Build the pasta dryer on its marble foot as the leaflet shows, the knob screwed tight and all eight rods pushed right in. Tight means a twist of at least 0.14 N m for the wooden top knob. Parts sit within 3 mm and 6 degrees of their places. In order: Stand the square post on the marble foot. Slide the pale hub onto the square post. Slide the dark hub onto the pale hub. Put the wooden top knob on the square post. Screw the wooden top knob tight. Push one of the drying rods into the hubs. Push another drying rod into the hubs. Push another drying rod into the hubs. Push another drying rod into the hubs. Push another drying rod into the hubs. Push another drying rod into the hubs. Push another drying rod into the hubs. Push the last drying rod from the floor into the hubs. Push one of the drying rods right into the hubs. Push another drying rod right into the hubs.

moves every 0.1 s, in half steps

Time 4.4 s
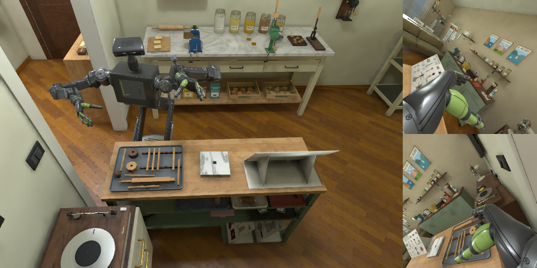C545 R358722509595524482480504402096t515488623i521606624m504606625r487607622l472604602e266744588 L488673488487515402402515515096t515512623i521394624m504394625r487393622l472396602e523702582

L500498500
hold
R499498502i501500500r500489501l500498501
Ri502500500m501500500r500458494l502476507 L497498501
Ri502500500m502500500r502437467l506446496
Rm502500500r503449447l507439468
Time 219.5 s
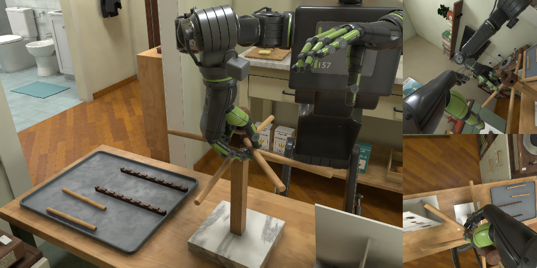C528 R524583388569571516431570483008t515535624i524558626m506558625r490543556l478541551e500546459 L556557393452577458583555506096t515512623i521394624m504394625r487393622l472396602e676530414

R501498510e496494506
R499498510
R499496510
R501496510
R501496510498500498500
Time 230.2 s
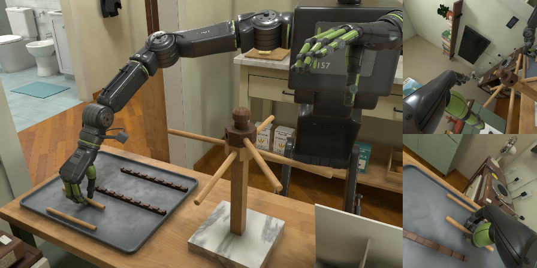C528 R421648439501600501446501416008t515534625i524557625m506556626r490541560l479540554e474569516 L556557393452577458583555506096t515512623i521394624m504394625r487393622l472396602e676530414

R504476502
R508478503500504500500
R510482507500510500500
R519488517500522500500
R528494524500530500500
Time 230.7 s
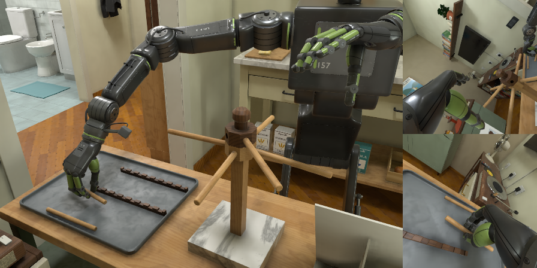C528 R424644442501600501436502423008t515534625i524557625m506556626r490541560l479540554e473566520 L556557393452577458583555506096t515512623i521394624m504394625r487393622l472396602e677530414

R532494526500534502500
R534496526500536502500
R534496526500538500500
R532498526500538500500
R532498526500536500500
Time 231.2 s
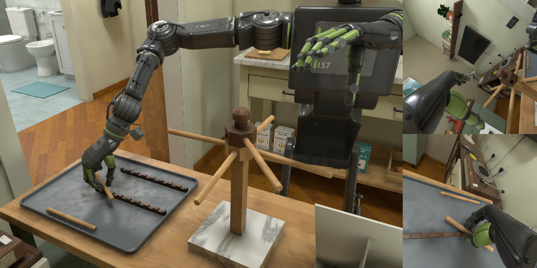C528 R433644448501600501414501449008t515534625i524557625m506556626r490541560l479540554e473563527 L556557393452577458583555506096t515512623i521394624m504394625r487393622l472396602e677530414

R532496526500536500500
R532496526500536502500
R532496526500536502500
R530496524500536500500t500507498m500496498r500500499
R527498522500532500500
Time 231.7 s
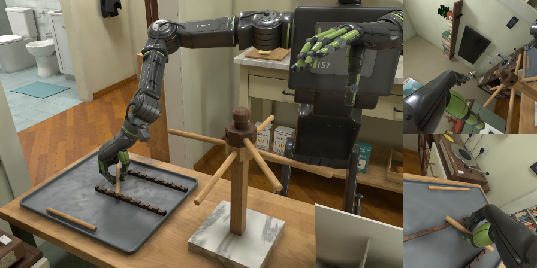C528 R441644455500600500402500481007t515534625i524557625m507556626r490541560l479540554e474563529 L556557393452577458583555506096t515512623i521394624m504394625r487393622l472396602e677530414

R521504517500522500500
R515508511500514500500
R508506505
R504504502
hold
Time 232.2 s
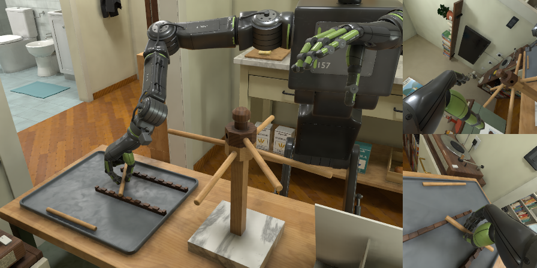C528 R443646457500600500401500490007t515534625i524557625m507556626r490541560l479540554e474564528 L556557393452577458583555506096t515512623i521394624m504394625r487393622l472396602e676530414

hold
hold
Rt500504499i500499500m500498499
Rt501500500i500499500m500499500
R502498502t500498500i500502500m500502500
Rt500496500i500504500m500504500
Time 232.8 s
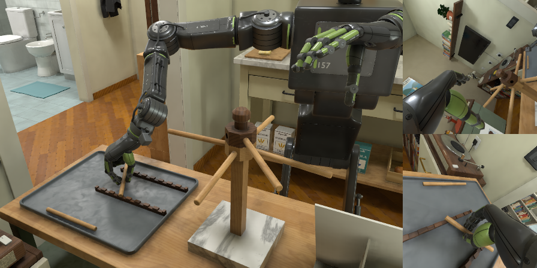C528 R443646457500600500401500490010t516532625i524558626m507557626r490541560l479540554e474564528 L556557393452577458583555506096t515512623i521394624m504394625r487393622l472396602e677530414

Rt499495500i500506500m500508500r500500502l500500501
Rt499498500i500504500m500505500l500500502
Rr500501503
Rt500501499m500500499r500500502l500500502
Rt500501499r500500502
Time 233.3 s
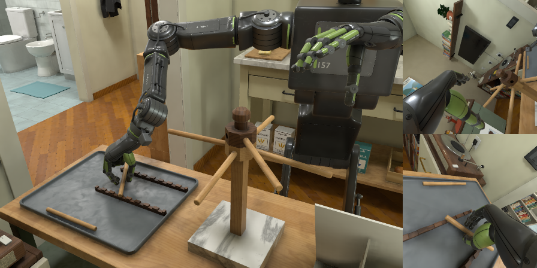C528 R443646457500600500401500490018t515530625i524563625m507563625r490541563l478540557e474564528 L556557393452577458583555506096t515512623i521394624m504394625r487393622l472396602e677530414

Rr500500502l500500502
R504496496e497496490
R505498486r500500502
R507500480r500499501l500500501
R509502479
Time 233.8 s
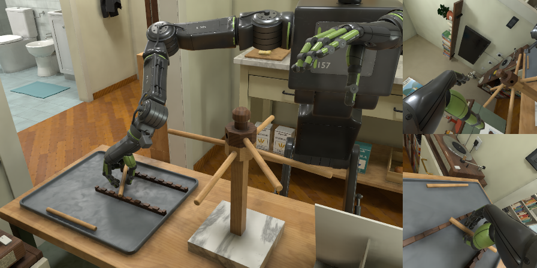C528 R444647454500600500401500490017t515530624i524563625m507563625r490541565l478540559e473564526 L556557393452577458583555506096t515512623i521394624m504394625r487393622l472396602e677530414

R507500484r500499501
Rl501499501
hold
R502496502
hold
Rt500504500i500495500m500495500
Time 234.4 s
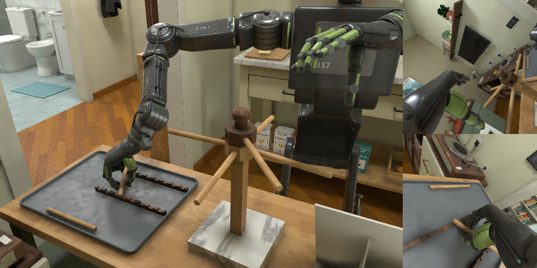C528 R444647452500600500401500490017t515531624i524563625m507563625r490540566l479539560e473565524 L556557393452577458583555506096t515512623i521394624m504394625r487393622l472396602e677530414

hold
Rt500504500i500494500m500495500
Rt500504500i500494500m500495500
Rt500499500i499499500m500495500
Rt500503499i499497499m499499499
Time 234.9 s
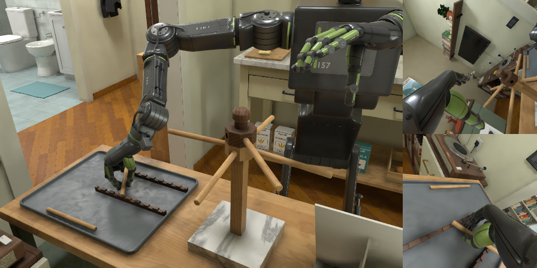C528 R444647452500600500401500490010t515532625i524557626m507556626r490540566l479539560e473565523 L556557393452577458583555506096t515512623i521394624m504394625r487393622l472396602e677530414

Rt501507498m499499499r500500497l500500498
Rl500500497
Ri500497499m500498499r500500497
Rr500500497l500500497
Ri499496499l500501498
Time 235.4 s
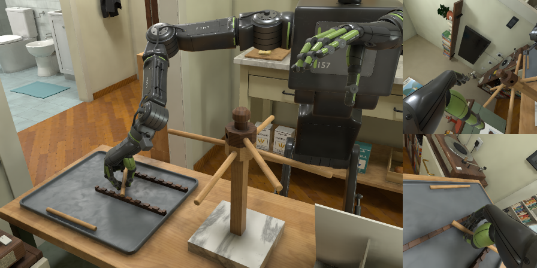C528 R444647452500600500401501490008t515534624i524557626m506557625r491540562l479539556e473565523 L556557393452577458583555506096t515512623i521394624m504394625r487393622l472396602e677530414

hold
Rr499501498l500501499
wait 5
R500498502
hold
hold
R502494502t500508498m500497499r500501499
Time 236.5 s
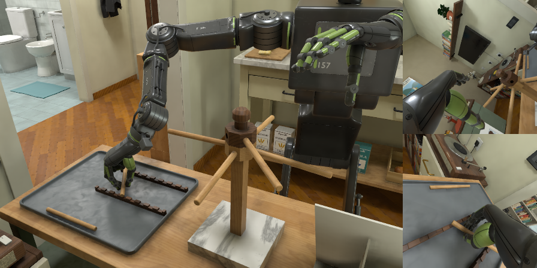C528 R444647452501600500401501490008t515534624i524556626m506557625r490541560l478540555e473565523 L556557393452577458583555506096t515512623i521394624m504394625r487393622l472396602e677530414

R502490502t500509498i499496499l500500499
R502482500i499495498m500496498r500501498l500501498
R504472502r500501498
R508460501r500501498l501501498
R516452501500500498500
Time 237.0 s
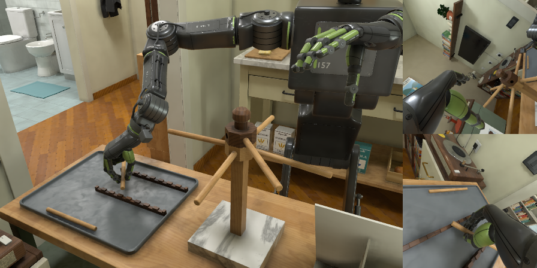C528 R445640452501600500401501490008t514534625i524556626m507557625r490542557l478542552e473563526 L556557393452577458583555506096t515512623i521394624m504394625r487393622l472396602e677530414

R534450500501500492500
R554452501503498486500
R574456499505496480500
R588460500504496476500
R594462500504496476500
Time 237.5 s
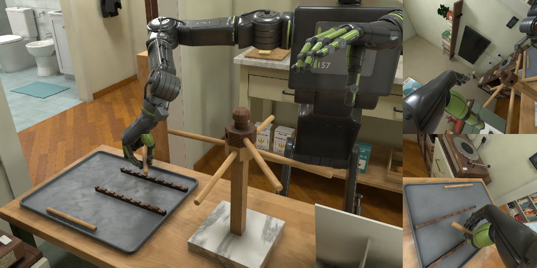C528 R464628452517598503402518487008t514534625i524556625m507557625r490542557l479542552e473561529 L556557393452577458583555506096t515512623i521394624m504394625r487393622l472396602e677530414

R594462500506496476500
R594462498506496474500t502509497i499497499
R594460496504496474500
R590454492504496476500
R587446486504496476500e496490464
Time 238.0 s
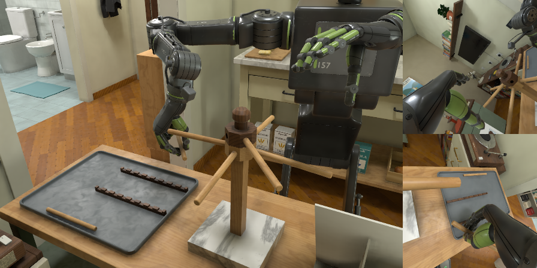C528 R490617450539592508410540484008t515534624i523557626m507557625r490542557l479542552e473560525 L556557393452577458583555506096t515512623i521394624m504394625r487393622l472396602e676530414

R583440483506498474500e495486458
R579438479506496476500
R573436475504496476500
R566432472504496476500
R552428465505498478500
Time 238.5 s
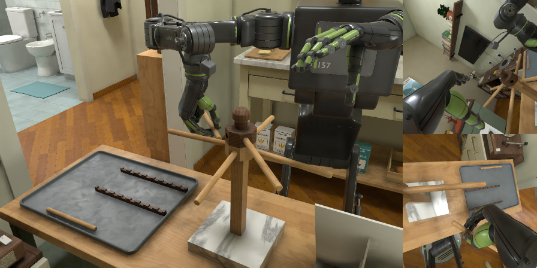C528 R510599443558580514422560484008t515534624i523557626m507557625r490542557l479542552e473557513 L556557393452577458583555506096t515512623i521394624m504394625r487393622l472396602e676530414

R535426456505498480500
R521430449503496482500
R511438447501496486500
R509456451501498492500
R509476457502500496500
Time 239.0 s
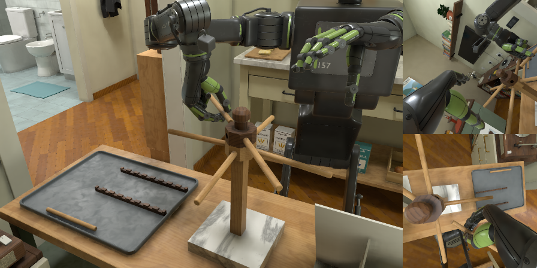C528 R514584429568571517431570484008t515534624i523557626m507557625r490542557l479542552e476553497 L556557393452577458583555506096t515512623i521394624m504394625r487393622l472396602e676530414

R510488469i500496499
R507494482
R504498494
R504498500
hold
hold
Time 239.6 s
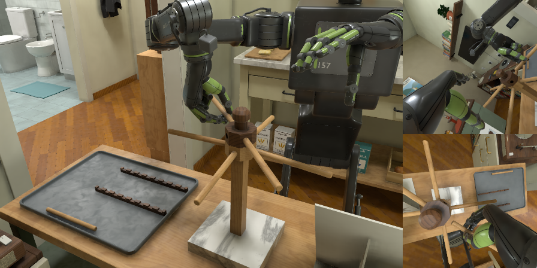C528 R515583426568571517431570484008t515534624i524557626m507557625r490542557l479542552e477552492 L556557393452577458583555506096t515512623i521394624m504394625r487393622l472396602e676530414

R504498498500502500500
R506500494502502500500
R505500492502502502500
R506498494502502502500
hold
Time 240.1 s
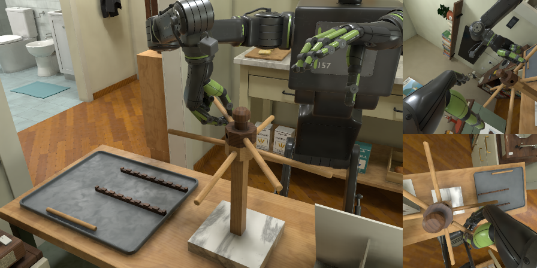C528 R515583424568571517430570486008t515534624i524557626m507557625r490542557l479542552e478552490 L556557393452577458583555506096t515512623i521394624m504394625r487393622l472396602e676530414

R504498500
R502498502
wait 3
R502498500
R504498498502502500500
R504498498
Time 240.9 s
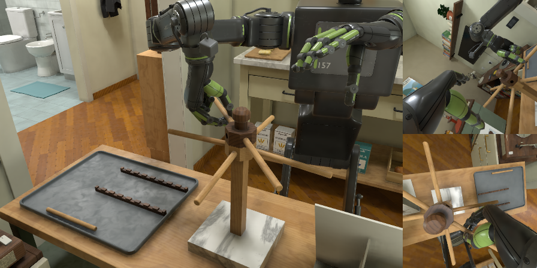C528 R515583423568571517430570487008t515534624i524557626m507557625r490542557l479542552e478552489 L556557393452577458583555506096t515512623i521394624m504394625r487393622l472396602e676530414

R504498498500500500500e502490498
R504498498e502490498
R504496498e503498492
R504496496
hold
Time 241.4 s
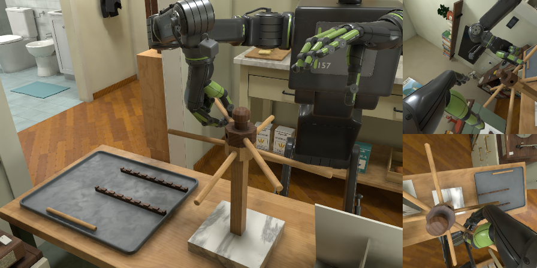C528 R515583422569571517430571487008t515534624i524557626m507557625r490542557l479542552e479551488 L556557393452577458583555506096t515512623i521394624m504394625r487393622l472396602e676530414

R504498498
hold
R504498500
R504498500
R504498498
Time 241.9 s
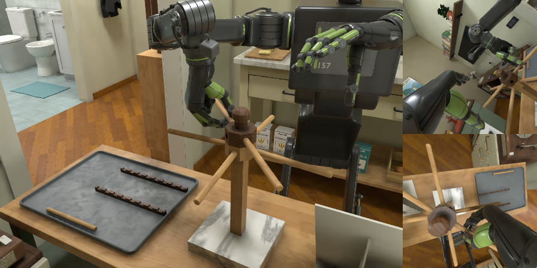C528 R516583421569571517430571487008t515534624i524557626m507557625r490542557l479542552e479551487 L556557393452577458583555506096t515512623i521394624m504394625r487393622l472396602e676530414

hold
R504498498
hold
R502496500
R502496500
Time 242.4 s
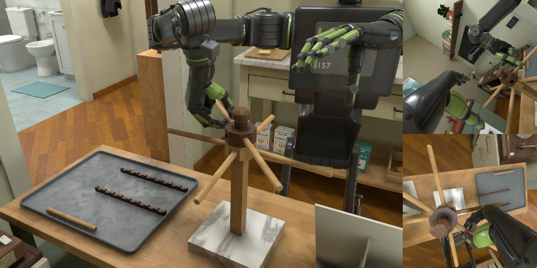C528 R516583420569571517430571487008t515534624i524556626m507557625r490542557l479542552e479551486 L556557393452577458583555506096t515512623i521394624m504394625r487393622l472396602e676530414

R504498498
R506498496
R506498496
R504496494
R504496494
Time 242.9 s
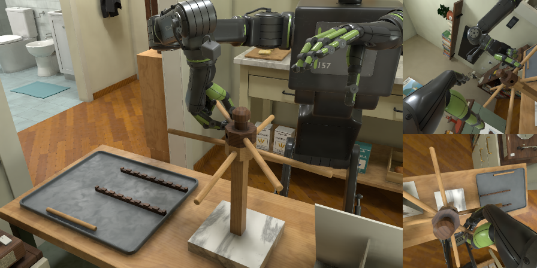C528 R516583418569571517430571487008t515534624i524557626m507557625r490542557l479542552e480551485 L556557393452577458583555506096t515512623i521394624m504394625r487393622l472396602e676530414

R506496494502500502500
R506496496
R504496496
R504498496502500500500t503509498i499495498
R504498496
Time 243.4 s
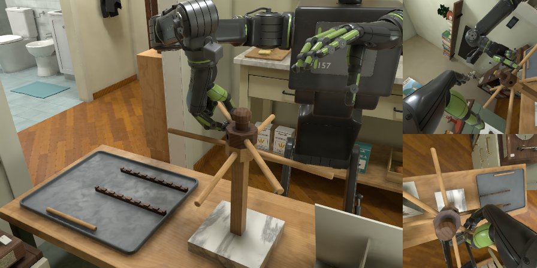C528 R517583417568571519430571488008t515534624i524556626m507557625r490542557l479542552e481550482 L556557393452577458583555506096t515512623i521394624m504394625r487393622l472396602e676530414

R504498496
R504498496
R504498496
R504498498
hold
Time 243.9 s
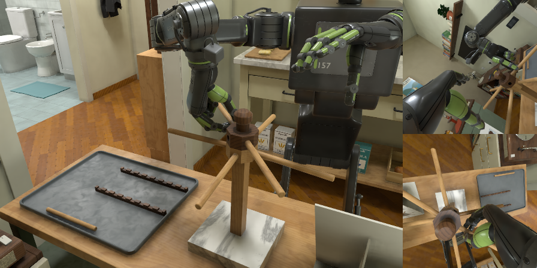C528 R517583416568571519430571488008t515534625i524556625m507557625r490542557l479542552e482550481 L556557393452577458583555506096t515512623i521394624m504394625r487393622l472396602e676530414

R502498502
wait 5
Rt501505498i499498499m499498499
Rt500501500i500499500m500499500
Rt500498500i500502500m500502500e502492498
Rt501496500i500504500m501504500
R504496504t501492500i501511500m500509500r500499502l500499501
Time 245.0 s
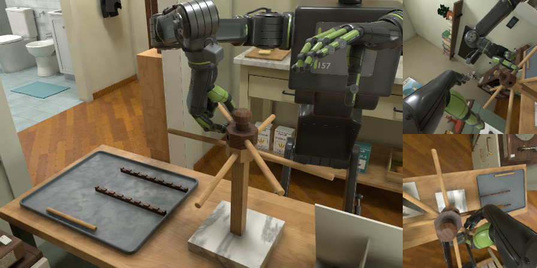C528 R517583415568571519430571488014t515531625i524559625m507560625r490542557l479542552e482549481 L556557393452577458583555506096t515512623i521394624m504394625r487393622l472396602e676530414

Rt500494500i500509500r500499504l500500503
Rt500498500l500500504
Ri499501500l500499503
Rr500500502l500499503
R500498504r500500502
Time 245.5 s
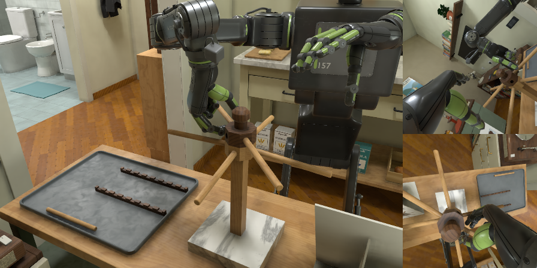C528 R517583416568571519430571488025t515527625i524566626m507567625r490541562l478540557e482549481 L556557393452577458583555506096t515512623i521394624m504394625r487393622l472396602e676530414

R498496506r500500502e498490506
R496492504r500500502l500500501
R490486501r500500502l500500501
R482478497500500502500
R469476492498502504500r500499501
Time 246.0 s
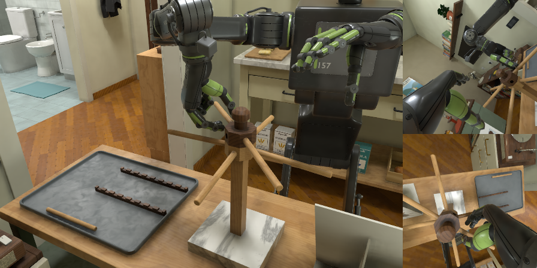C528 R513580415568571518430570488024t515527625i524566626m507567625r490541565l478540558e482547482 L556557393452577458583555506096t515512623i521394624m504394625r487393622l472396602e676530414

R459482487499504510500r500499501l501499501e508474493
R449492479499508516500e511472487
R438502472498510524500r500500501e513484483
R432514468498512530500e515490479
R430516466496514532500
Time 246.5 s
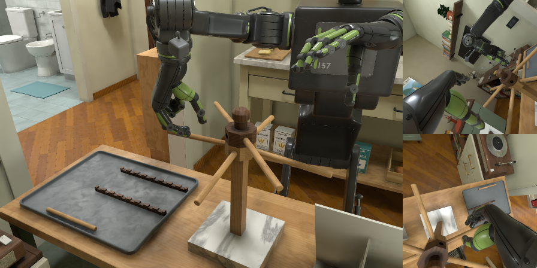C528 R496581408554583512416555495024t515527625i524566626m507567625r490540566l479539559e484542479 L556557393452577458583555506096t515512623i521394624m504394625r487393622l472396602e676530414

R430518466496516532500
R430520466496516532500
R430520466496514532500
R430520464496514532500
R430520464496516534500
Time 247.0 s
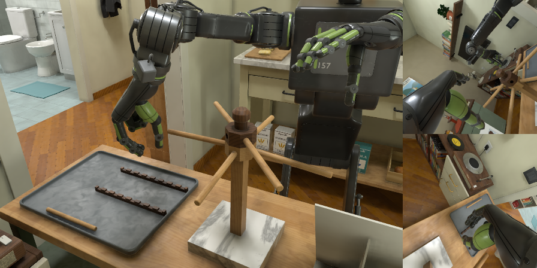C528 R474587398528596504404528507024t515527625i524566626m507567625r490540566l479539559e489542472 L556557393452577458583555506096t515512623i521394624m504394625r487393622l472396602e676530414

R430520464496516534500
R432520466496514532500
R438520468498512530500
R450516473498512526500
R467510482497508518500
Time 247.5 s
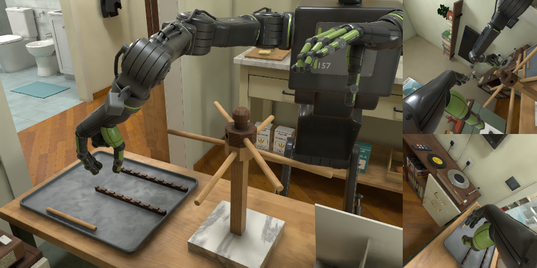C528 R455593389503600501402503519024t515527625i524566626m507567625r490540566l479539559e499546460 L556557393452577458583555506096t515512623i521394624m504394625r487393622l472396602e676530414

R481504491499504512500
R494502498498502506500
hold
hold
hold
hold
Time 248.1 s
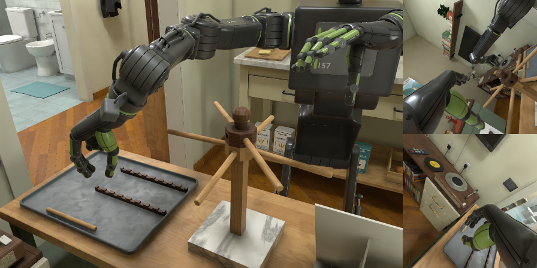C528 R453594388499600500402500520024t515527625i524566626m507567625r490540566l479539559e502548457 L556557393452577458583555506096t515512623i521394624m504394625r487393622l472396602e676530414

hold
R504498506
hold
hold
hold
R498500506500494500500t500506500i500495500m500495500
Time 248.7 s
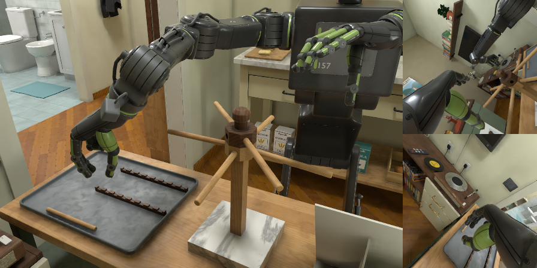C528 R453594388499600500402500520024t515527625i524566626m507567625r490540566l479539559e501548458 L556557393452577458583555506096t515512623i521394624m504394625r487393622l472396602e676530414

R495502510500488500500
R485506519500482500500t500506500i500494500m500495500
R478510526500476498500t500505500i500494500m500495500
R472514530500470498500t500505500i500494500m500495500
R470514532500466500500t500505500i500494500m500495500
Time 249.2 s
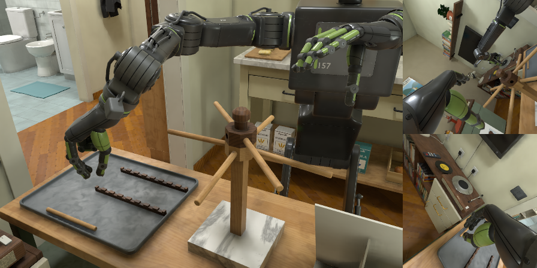C528 R448597393500600500400500501008t515536625i524557626m507559625r490540566l479539559e490548469 L556557393452577458583555506096t515512623i521394624m504394625r487393622l472396602e677530414

R470516532500466500500t500506500i500494500m500494500
R470518532500466498500t500506500i500495500m500494500
R472524530500464498500t500504499m500497499
R470528530500464500500t500506498i499496499m499498499r500500499e473510548
R470532530500466500500t500509497i498495498m499497498r500500497l500500497
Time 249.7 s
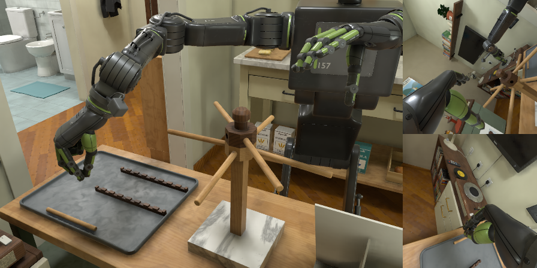C528 R440602400500600500404500470000t515542625i524552626m507553625r490540566l479539559e480551485 L556557393452577458583555506096t515512623i521394624m504394625r487393622l472396602e677530414

R470534530500466498500m499496498l501500497
R470536532502466498500t501504499i499497499m500498500r500500497
R470538532500466500500r500500497l500501498
R470542530500466500500
R470548530500466498500r500501498
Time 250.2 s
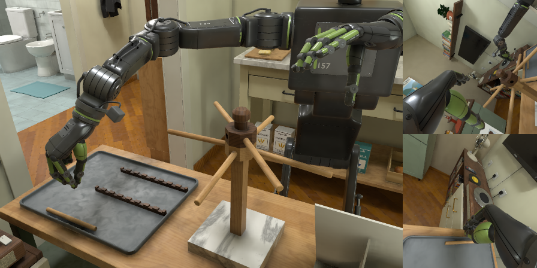C528 R430615409500600501421501438000t515543624i524551626m506552626r490540561l479540555e476556496 L556557393452577458583555506096t515512623i521394624m504394625r487393622l472396602e677530414

R472552530500464498500i500497499r500501500
R472554530500464498500
R470556532500466500500m500499499l500500501
R472556530500470500500t500504499i499498499
R479556523500474500500
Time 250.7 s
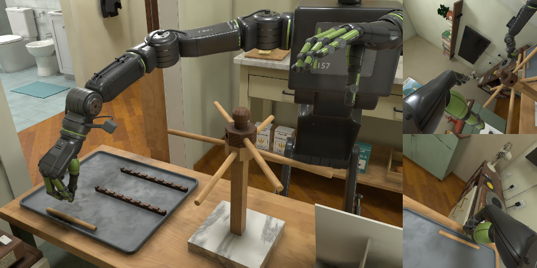C528 R421631417501600502445502417000t515543624i524551626m506552625r490541561l478540556e476565498 L556557393452577458583555506096t515512623i521394624m504394625r487393622l472396602e677530414

R487552517500480500500m500498499
R495540510500488500500i499497499l501500500
R500526506l501500499
R504510504
R504500502
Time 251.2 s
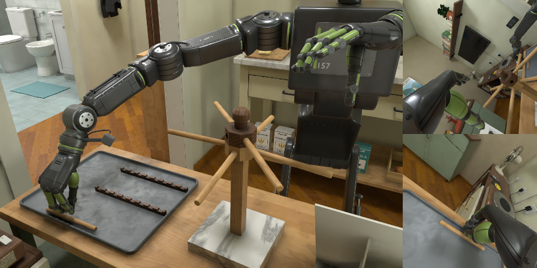C528 R419641419501600502453502412000t515543624i524551626m506552625r490541561l479540555e478572494 L556557393452577458583555506096t515512623i521394624m504394625r487393622l472396602e677530414

hold
hold
R504496502
hold
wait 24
R506508500498500502500
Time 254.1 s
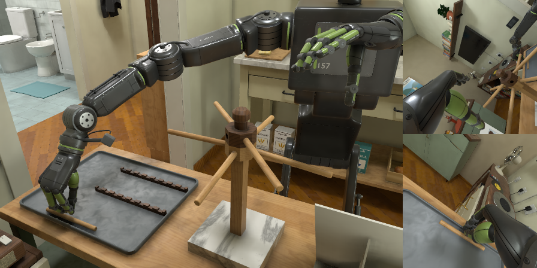C528 R419641419501600502453502412000t515543625i524551626m506552625r490541561l479540555e478572494 L556557393452577458583555506096t515512623i521394624m504394625r487393622l472396602e677530414

R510520499
R508522501
R504516502
R504506502
hold
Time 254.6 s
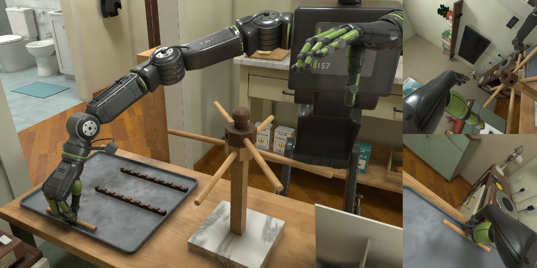C528 R420646419500600501453501412000t515543625i524551626m506552625r490541561l479540555e479575493 L556557393452577458583555506096t515512623i521394624m504394625r487393622l472396602e677530414

R504496504
hold
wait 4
R504498502
R504500502
R502502502500502500500
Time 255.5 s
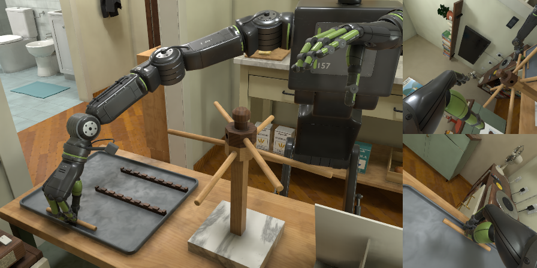C528 R420647419500600501453501412000t515543625i524551626m506552625r490541561l479540555e479575493 L556557393452577458583555506096t515512623i521394624m504394625r487393622l472396602e677530414

R502502502
R504502502
R504502504
R504496502
hold
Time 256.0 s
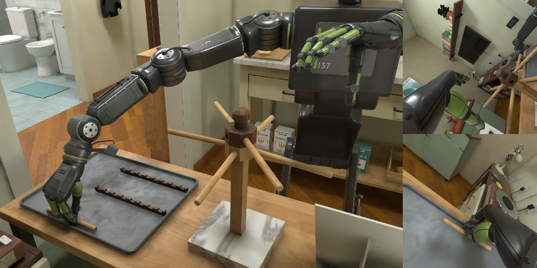C528 R419647419500600501452501412000t515543624i524551626m506552625r490541561l479540555e479576493 L556557393452577458583555506096t515512623i521394624m504394625r487393622l472396602e677530414

hold
hold
hold
hold
hold
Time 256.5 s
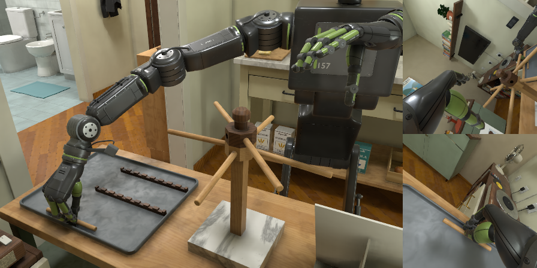C528 R419647419500600501452501412000t515543624i524551626m506552625r490541561l479540555e479576493 L556557393452577458583555506096t515512623i521394624m504394625r487393622l472396602e677530414

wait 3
R504498504
R506498506
R511500515
R516500527
R518500535t501505498i499496499
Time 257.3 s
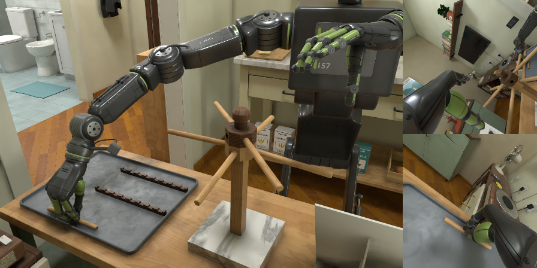C528 R421647422500600501452501412000t515543625i524551626m506551624r490541561l479540555e477574498 L556557393452577458583555506096t515512623i521394624m504394625r487393622l472396602e677530414

R518502533502498498500i499497499r500500499
R513504521
Rt501504499
hold
hold
